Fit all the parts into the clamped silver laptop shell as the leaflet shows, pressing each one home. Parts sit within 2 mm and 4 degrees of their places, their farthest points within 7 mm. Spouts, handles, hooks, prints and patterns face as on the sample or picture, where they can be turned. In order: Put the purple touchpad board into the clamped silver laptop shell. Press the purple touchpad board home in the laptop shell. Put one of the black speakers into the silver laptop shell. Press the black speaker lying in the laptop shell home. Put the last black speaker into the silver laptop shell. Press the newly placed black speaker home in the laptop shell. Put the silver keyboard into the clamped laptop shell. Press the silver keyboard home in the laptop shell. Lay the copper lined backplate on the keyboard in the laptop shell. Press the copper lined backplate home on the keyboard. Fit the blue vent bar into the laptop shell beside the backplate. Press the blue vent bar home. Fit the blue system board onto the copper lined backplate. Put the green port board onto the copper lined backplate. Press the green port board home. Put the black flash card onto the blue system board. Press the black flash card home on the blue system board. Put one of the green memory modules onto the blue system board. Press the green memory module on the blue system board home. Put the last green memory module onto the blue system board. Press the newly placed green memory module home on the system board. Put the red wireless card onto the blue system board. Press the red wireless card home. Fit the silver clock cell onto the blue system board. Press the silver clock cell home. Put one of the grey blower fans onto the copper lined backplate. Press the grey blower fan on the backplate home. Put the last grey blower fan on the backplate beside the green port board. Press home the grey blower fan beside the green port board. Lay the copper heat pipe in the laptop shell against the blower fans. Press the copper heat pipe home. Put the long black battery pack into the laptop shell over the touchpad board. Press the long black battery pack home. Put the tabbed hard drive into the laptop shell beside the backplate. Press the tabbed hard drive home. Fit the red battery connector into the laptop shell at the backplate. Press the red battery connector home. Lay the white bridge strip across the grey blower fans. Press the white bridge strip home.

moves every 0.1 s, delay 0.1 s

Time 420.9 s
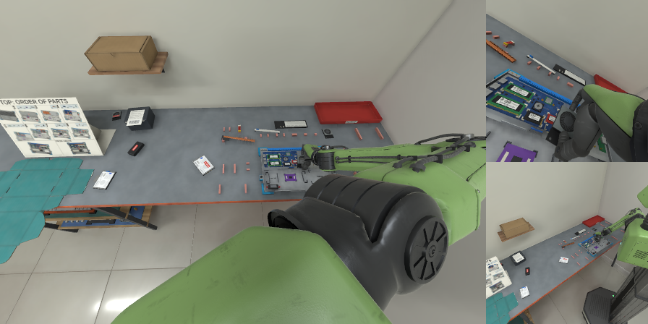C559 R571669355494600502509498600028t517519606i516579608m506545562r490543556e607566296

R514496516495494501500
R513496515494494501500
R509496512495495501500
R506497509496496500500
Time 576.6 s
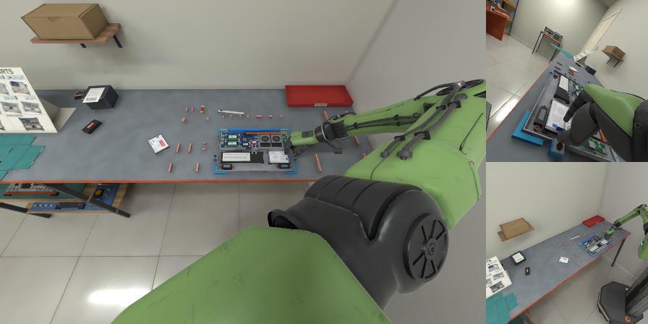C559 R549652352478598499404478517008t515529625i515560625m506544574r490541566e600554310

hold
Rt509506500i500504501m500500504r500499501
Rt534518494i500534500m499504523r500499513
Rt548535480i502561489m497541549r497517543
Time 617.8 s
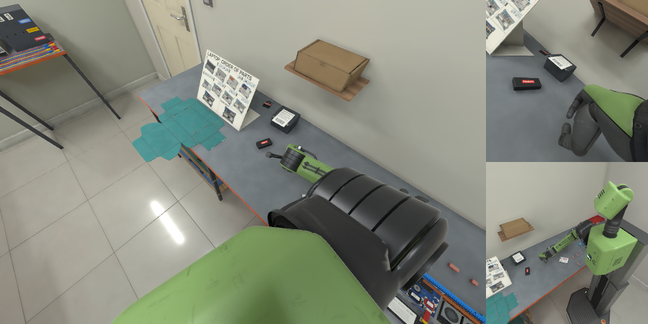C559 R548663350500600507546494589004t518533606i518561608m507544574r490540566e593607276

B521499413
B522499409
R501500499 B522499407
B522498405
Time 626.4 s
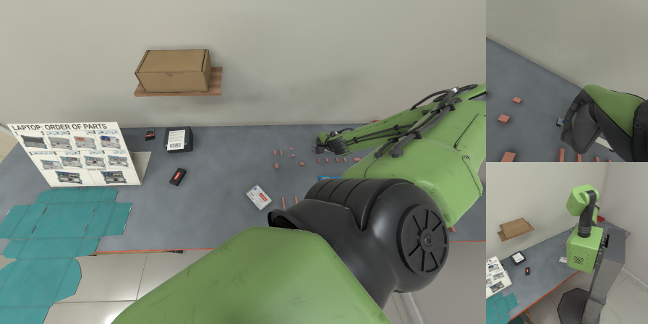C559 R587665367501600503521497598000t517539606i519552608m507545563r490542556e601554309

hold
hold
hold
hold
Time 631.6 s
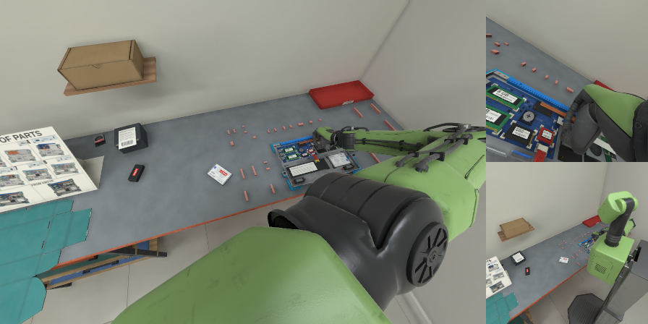C559 R587665376493599511483488598000t518539606i519551608m507545563r490543556e606569296

R501499501501496499500
hold
hold
hold
R499502500
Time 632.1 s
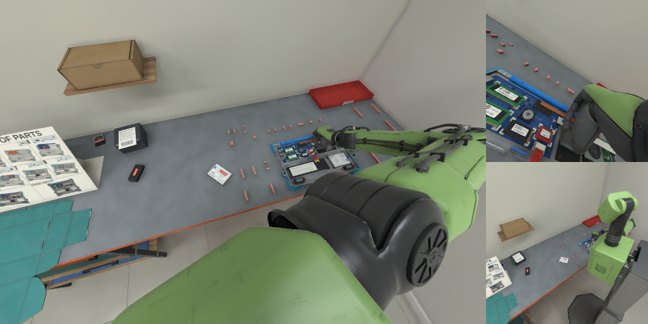C559 R587664376494599512479487597000t518539606i519551608m507545563r490543556e606569296

R499507500e500508499
R500511500e500512499
R500510500e500511500
hold
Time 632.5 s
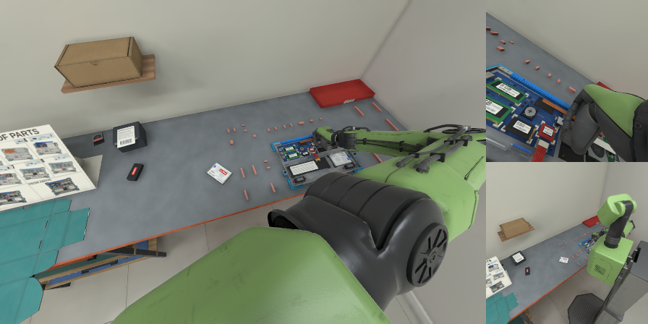C559 R587665376494599512479487597000t518539606i519551608m507545563r490543556e606569296

hold
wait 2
Rt501509496i503489492
Rt500504498i501495496
Rt500499500i500501500
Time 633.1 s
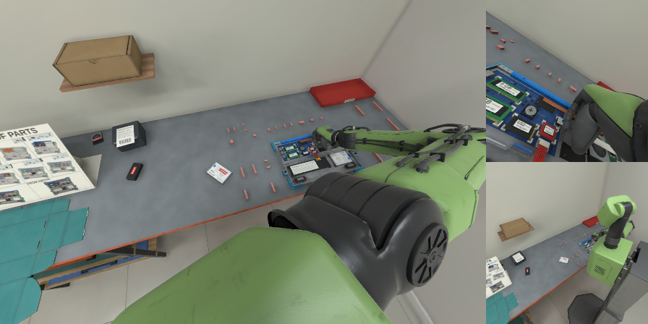C559 R587665376494599512479487597000t518539606i519552608m507545563r490543556e606569296

Rt500498500i500502500
R500500500t500496500i499503500
Rt500496500i499504500
Rt500495500i499508500m500500502r500499503
Rt500498500i499506500m500499506r500498506
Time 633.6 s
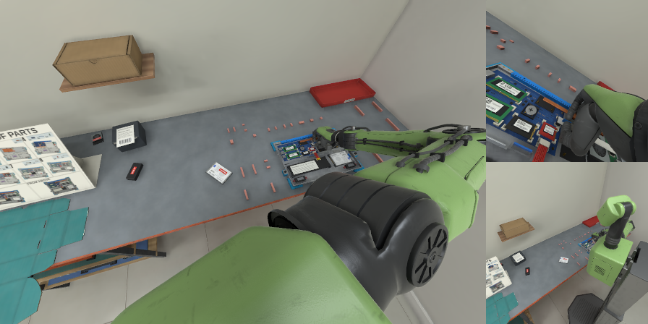C559 R587665376494599512479487597002t518534606i518557608m507545563r490543557e606569296

Rr500497507
Rm500500506r500498506
Rm500500506r500499504
Rm500500502
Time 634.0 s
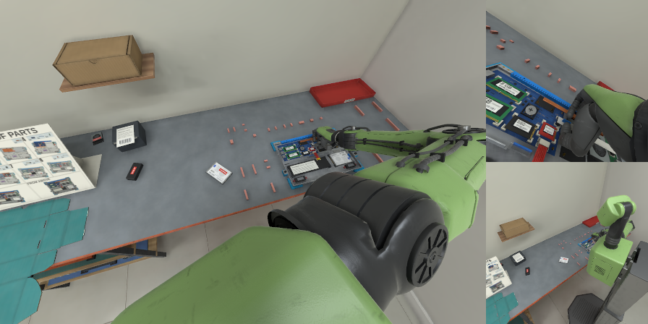C559 R587665376494599512479487597004t518534606i518561608m507544570r490540564e606569296

Rm500500502
Rm500500502r500500501
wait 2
R500497500e500497500
R500490500e500490500
R500482500e500483500
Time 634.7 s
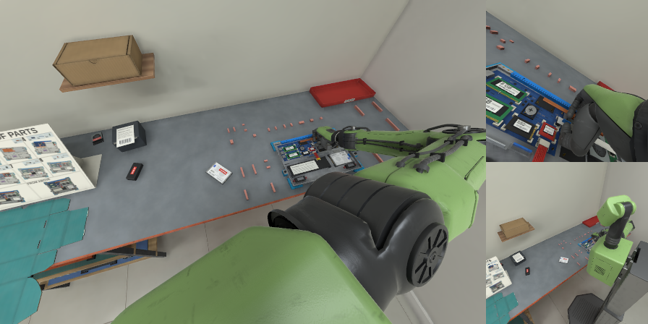C559 R587665376494599512479487597004t518534606i518561608m507543574r490540566e606569296

R500480499e500481499
R500485499e500486499
Re500494499
hold
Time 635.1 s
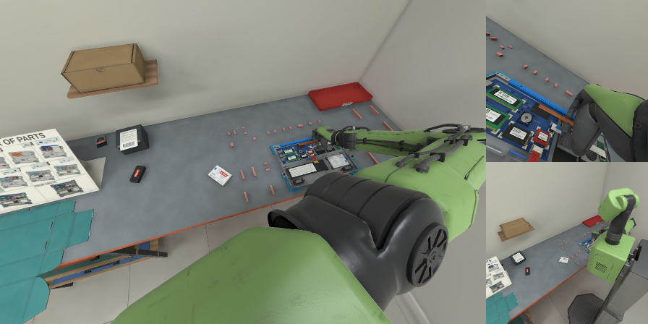C559 R587664376494599512479487597004t518534606i518561608m507543574r490540566e606569296

hold
hold
hold
Rt500500501i500501501
Rt516508503i499513507m499500509r500500503
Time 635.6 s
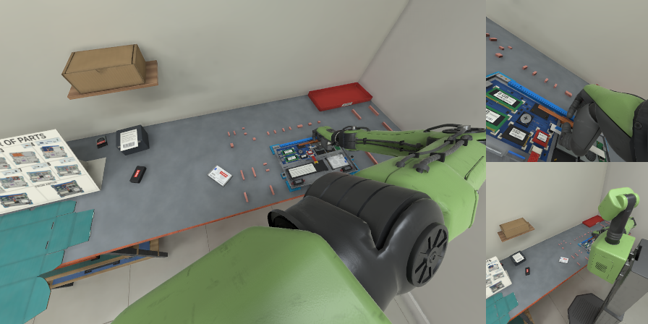C559 R587664376494599512479487597004t518534606i518561608m507543574r490540566e606569296

Rt537524498i500543510m497517538r499502523
Rt545541486i501566497m495565550r496534551
Rt531551473i508562485m498598524r493587540
Rt502551467i509540480m501592489r494597510
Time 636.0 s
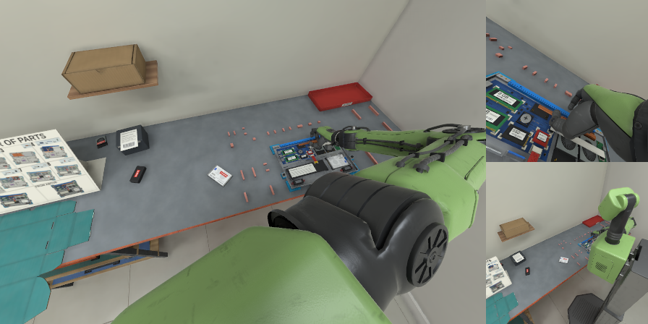C559 R587665376494599512479487597021t561562602i518615615m502580624r488554607e606569296

Rt491533477i508517487r496568484
Rt494514487i503501498m501511492
Rt497499501i496483514m500487510r500506494
Rt497483511i490454527m499443521r501471515
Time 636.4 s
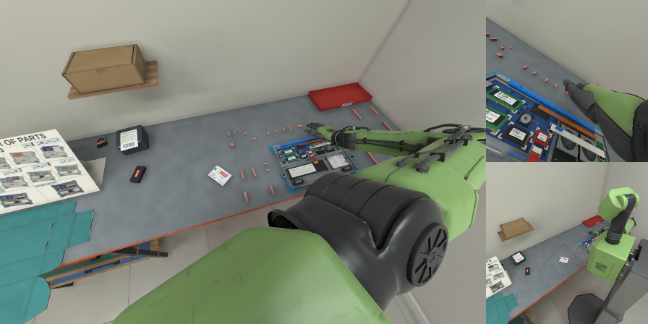C559 R587664376494599512479487597028t559602574i526641600m504650605r483639603e606569296

Rt487469515i492424524m500407494r505421509
Rt475458508i496428511m502414459r507405471
Rt469459496i500450499r506433452
Ri500480496r503477457
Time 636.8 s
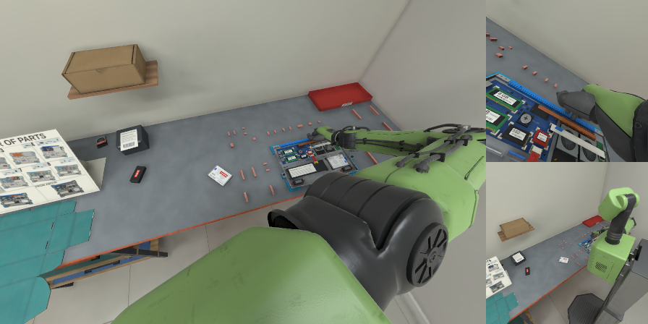C559 R587664376494599512479487597000t541568587i517561628m505548593r489548597e606569296

Rt488485496i501491497m500498493
Rt495496498m500499495r500500493
R501499500t496497498
R507498501500501499500i500498500m500500497
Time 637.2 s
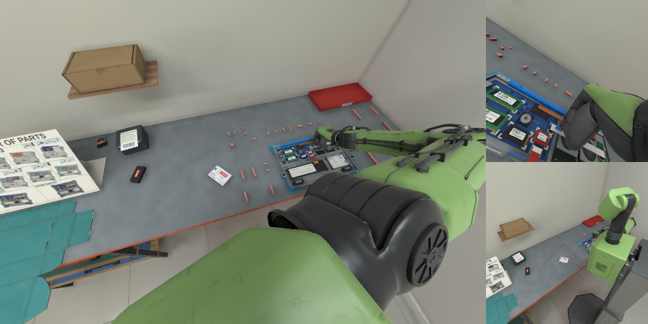C559 R587664376494599512479487597000t523547582i518547624m506543576r490540567e606569296

R515498503500503498500t498498499
R522497504499504496500i500499500
R525496505499505496500i500501501
R522495505499504496500
